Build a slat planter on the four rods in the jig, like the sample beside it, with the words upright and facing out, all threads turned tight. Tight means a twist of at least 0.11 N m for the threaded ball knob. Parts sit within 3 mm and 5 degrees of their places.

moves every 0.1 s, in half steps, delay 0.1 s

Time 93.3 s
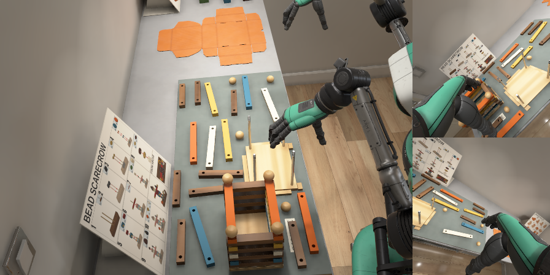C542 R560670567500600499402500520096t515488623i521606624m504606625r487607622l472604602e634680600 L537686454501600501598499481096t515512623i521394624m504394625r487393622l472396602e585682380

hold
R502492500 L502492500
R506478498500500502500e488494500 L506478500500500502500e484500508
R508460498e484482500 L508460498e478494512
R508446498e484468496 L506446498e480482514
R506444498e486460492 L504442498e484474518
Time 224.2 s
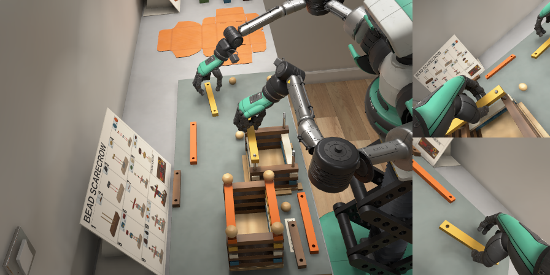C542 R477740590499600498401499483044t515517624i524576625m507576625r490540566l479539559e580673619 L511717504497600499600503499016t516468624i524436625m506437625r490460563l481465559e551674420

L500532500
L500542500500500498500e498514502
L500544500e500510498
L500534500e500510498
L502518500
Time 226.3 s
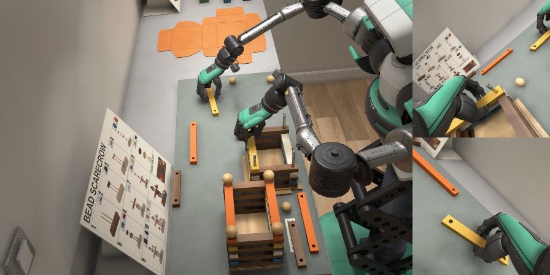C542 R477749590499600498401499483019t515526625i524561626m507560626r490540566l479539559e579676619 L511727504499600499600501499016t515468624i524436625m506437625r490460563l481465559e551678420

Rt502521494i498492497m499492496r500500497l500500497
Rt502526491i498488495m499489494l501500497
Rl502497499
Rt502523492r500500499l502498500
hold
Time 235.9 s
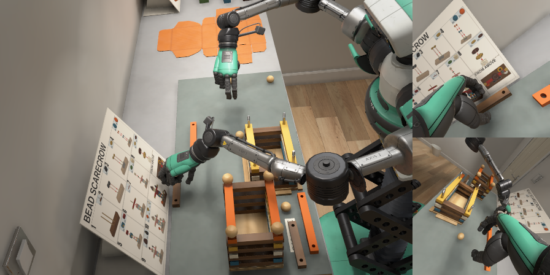C542 R499710545501600499484499401044t515517624i523576625m506576625r491540565l479539559e571667612 L454744478486599501599514502043t515482625i524424625m506423626r490460566l479461560e550689423

L500512500
L502522500
L502526500
L500520500
L500512500
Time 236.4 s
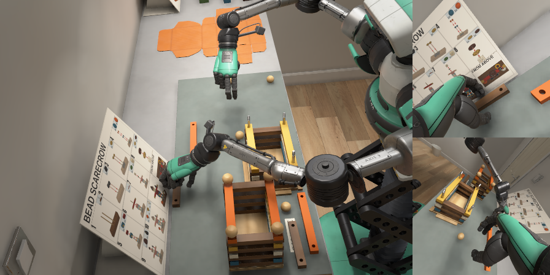C542 R499710545501600499484499401044t515517624i523576625m506576625r491540565l479539559e571667612 L454748478486599501599514502043t515482625i524424625m506423626r490460566l479461560e550691423

L504506500
L516502500
L528500500
L536500500
L536498500
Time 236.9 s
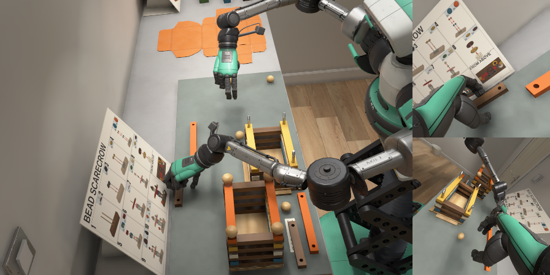C542 R499710545501600499484499401044t515517624i523576625m506576625r491540565l479539559e571667612 L457749478486599501599514502044t515482625i524424625m506423626r490460566l479461560e551691421

L522494500
L504488502500500498500
L490476508500500492500
L486468516500500484500
L486466520500502480500
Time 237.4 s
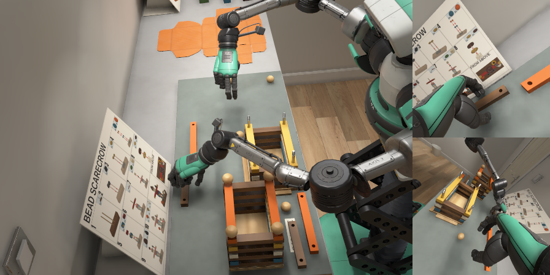C542 R499710545501600499484499401044t515517624i523576625m506576625r491540565l479539559e571667612 L460746479490599501599510502044t515482625i524424625m506423626r490460566l479461560e551691419

L486472520500502480500
L492482514
hold
hold
hold
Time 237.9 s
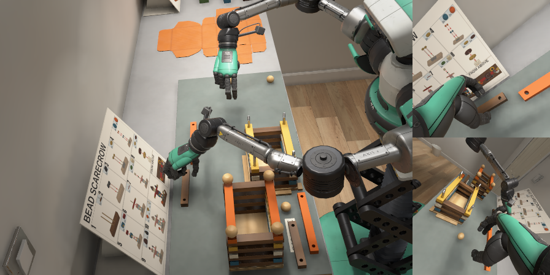C542 R499710545501600499484499401044t515517624i523576625m506576625r491540565l479539559e571667612 L458741482501600502600499501044t515482625i524424625m506423626r490460566l479461560e548687427

L498514498500502500500t500497500i500502500m500504500e498498502
L496530498500504500500t500495500i500505500m500506500
L496538500t500495500m500506500
L498534500500502500500t500495500i500505500m500506500
L500526500t500495500i500505500m500506500
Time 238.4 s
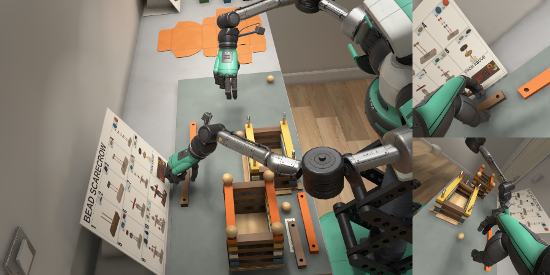C542 R499710545501600499484499401044t515517624i523576625m506576625r491540565l479539559e571667612 L457747482501600502600499499034t515478625i524429625m506429626r490460566l479461560e548689428

L500520500t500495500m500506500
Lt500495500i500505500m500506500
Lt500495500i500504500m500506500
Lt500495499i500505500m500506499
Lt500500499i500505500m500501499
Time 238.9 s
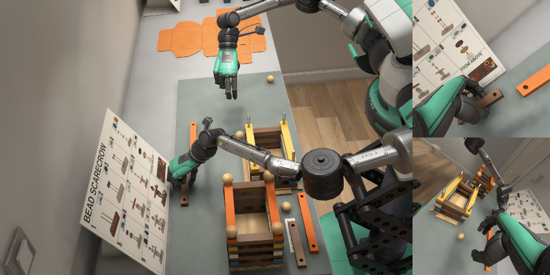C542 R499710545501600499484499401044t515517624i523576625m506576625r491540565l479539559e571667612 L457750482501600501600499499020t515472625i524436625m506438626r490460566l479461560e548691429

Li500505500
Lt500492498i500501499m500504498l500500499
Lt502481495i499504498m499509497r500500497l500500498
Lt503473491i498509496m499513495l501500497
Lt503473491i498511496m499514494l502503499
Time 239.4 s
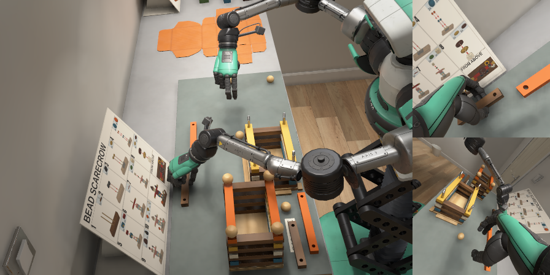C542 R499710545501600499484499401044t515517624i523576625m506576625r491540565l479539559e571667612 L457750482501600501600499499017t515470624i524437625m506438625r490460564l479461559e548691429

Lt502475491i498512496l502502500
Ll502502501
Ll502501502
hold
Ll501501502
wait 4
L510472504500506500500
L522444510500514500500
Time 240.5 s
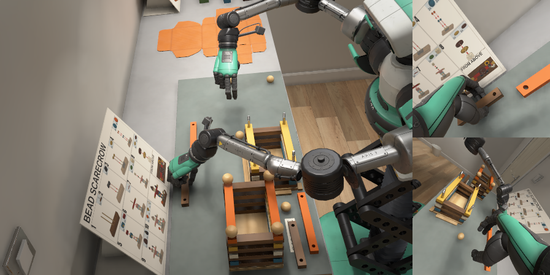C542 R499710545501600499484499401044t515517624i523576625m506576625r491540565l479539559e571667612 L457750482501600501600499499016t515469624i523438625m506439625r490460563l481465560e548691429

L546422520500528500500
L568420530500542500500e514466448
L582418538500552500500e516464448
L584418540500554498500
L584420540500554498500
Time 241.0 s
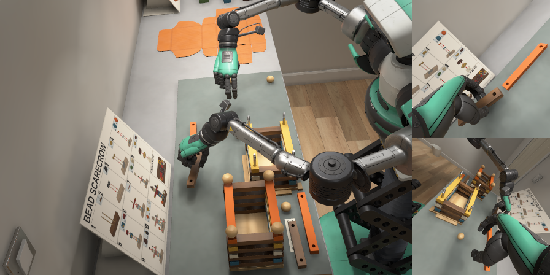C542 R499710545501600499484499401044t515517624i523576625m506576625r491540565l479539559e571667612 L470733488500600501596500472016t515469624i523438625m506439625r490460563l481465560e551684418

L582420540500554498500
L584420540500554498500
L584420538500554498500
L588428540500556498500e504478494
L592440544500560498500e500484502
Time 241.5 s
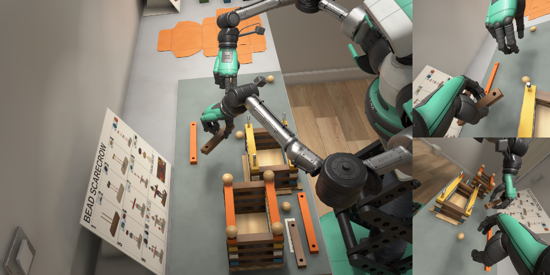C542 R499710545501600499484499401044t515517624i523576625m506576625r491540565l479539559e571667612 L490713498501600501573499432016t515469624i523438625m506439625r490460563l481465560e554678412

L598466548502564498500e498498504
L606490550502568498500
L610506550500570498500
L606510550500568498500
L582518540500552498500
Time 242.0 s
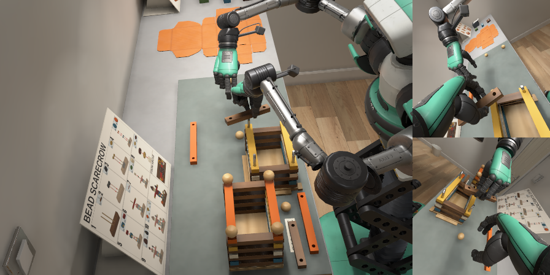C542 R499710545501600499484499401044t515517624i523576625m506576625r491540565l479539559e571667612 L518706511501600500520499402016t515469624i523438625m506439625r490460563l481465560e553679414

L554522526500534498500
L526516512500518498500
hold
L502502502
hold
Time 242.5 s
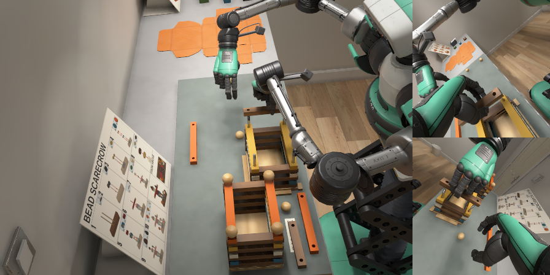C542 R499710545501600499484499401044t515517624i523576625m506576625r491540565l479539559e571667612 L528709516502600499498499400016t515469624i523438625m506439625r490460563l481465560e552682417

L500500500502500500500
L500504500506500500500
L500508498510500502500
L502512498510498504500
L500510498508498502500e508506484
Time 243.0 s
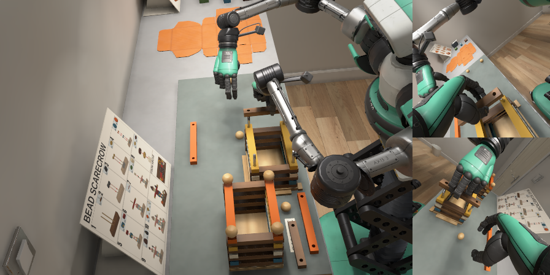C542 R499710545501600499484499401044t515517624i523576625m506576625r491540565l479539559e571667612 L528710516502600503498503400016t515469624i523438625m506439625r490460563l481465560e552684415

L500512500
L500510500
R500500500 L500512500
L500512500
L500512498
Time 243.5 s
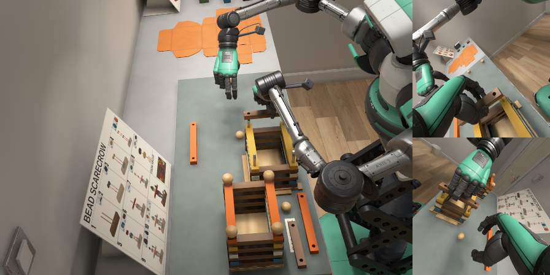C542 R499710545501600499484499401044t515517624i523576625m506576625r491540565l479539559e571667612 L528713516501600506499506400016t515469624i523438625m506439625r490460563l481465560e553685413

L500512498
L500510500
L502508500
L504504500
L502504500
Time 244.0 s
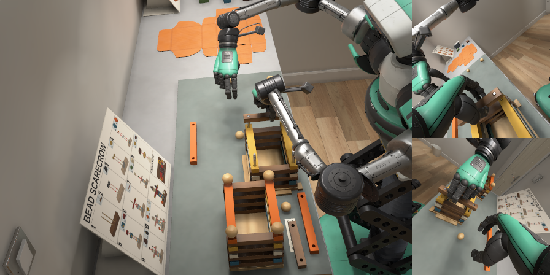C542 R499710545501600499484499401044t515517624i523576625m506576625r491540565l479539559e571667612 L528716516501600506499506400016t515469624i523438625m506439625r490460563l481465560e554687413

L500504500
hold
hold
hold
L500506500496500500500
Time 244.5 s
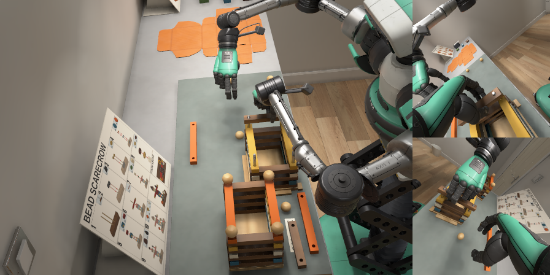C542 R499710545501600499484499401044t515517624i523576625m506576625r491540565l479539559e571667612 L528717516501600506499506400016t515469624i523438625m506439625r490460563l481465560e554687413

L500516502494500500500
L500522502494500500500
L500524500
L500522500
L500518500
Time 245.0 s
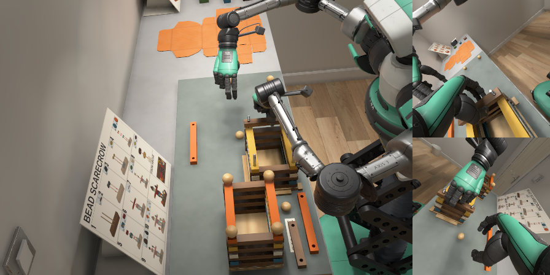C542 R499710545501600499484499401044t515517624i523576625m506576625r491540565l479539559e571667612 L528722516501600503499503400016t515469624i523438625m506439625r490460563l481465560e553688414

hold
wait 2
Lt501481494i499509497m500510496
L502492500t500493498i500503499m500504498
L502462500t500501500i500499500m500499500
L500430500t500501500i500499500e494464506
